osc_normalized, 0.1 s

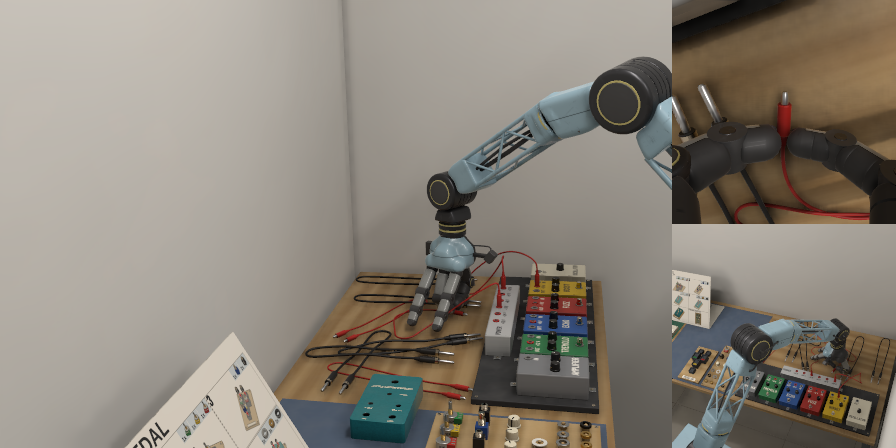R 766 -218 10, 0 1 -100, 21 98 1, 4, tips 0 -15 158, 30 124 157, 0 13 160, -30 125 157. Base. Camera 241 1500 722, 41 -87 -27, -91 -41 -5

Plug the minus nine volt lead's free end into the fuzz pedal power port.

[0.000, -0.003, 0.014, 0.000, 0.000, 0.000, 0.94, 0.000, 0.000, 0.000, 0.000, 0.000, 0.000, 0.000, 0.000, 0.000, 0.000, 0.000, 0.000, 0.000, 0.000, 0.000]
